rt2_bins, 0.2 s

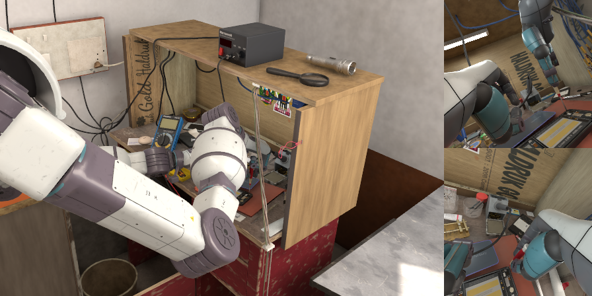R 795 -6 855, 6 9 -99, 90 -44 1, 0, tips 21 44 153, 24 70 155, 9 56 79. L 791 97 827, 69 -31 -65, -65 11 -75, 0, tips 24 -45 133, 27 -72 136, 9 -54 92. Base. Camera -74 -853 1592, 58 66 -47, 76 -65 3

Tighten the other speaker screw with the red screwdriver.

0 127 128 128 128 129 63 255 128 128 128 128 128 128 128 128 128 128 128 128 128 128 128 255 128 128 128 128 128 128 128 128 128 128 128 128
